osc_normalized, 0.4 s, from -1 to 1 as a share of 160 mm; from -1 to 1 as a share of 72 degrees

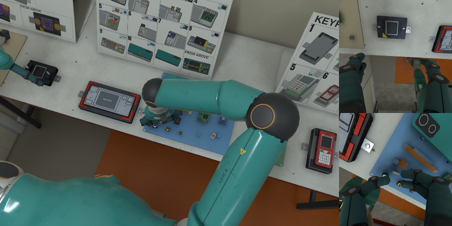R 405 -56 883, 3 -1 -100, 61 -79 3, 20, tips 0 -19 130, 12 18 130, -12 18 131. L 380 393 990, 1 -1 -100, 0 -100 1, 126, tips 0 75 145, 12 -74 147, -12 -74 147. Base. Camera 134 -175 1794, 31 10 -94, 29 -96 -1

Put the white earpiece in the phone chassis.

[0.022, 0.007, -0.033, 0.013, -0.025, -0.211, 0.69, 0.000, 0.000, 0.000, 0.000, 0.000, 0.000, 0.000, 0.000, 0.000, 0.000, 0.000, 0.000, 0.000, 0.000, 0.000, -1.00, 0.000, 0.000, 0.000, 0.000, 0.000, 0.000, 0.000, 0.000, 0.000, 0.000, 0.000, 0.000]
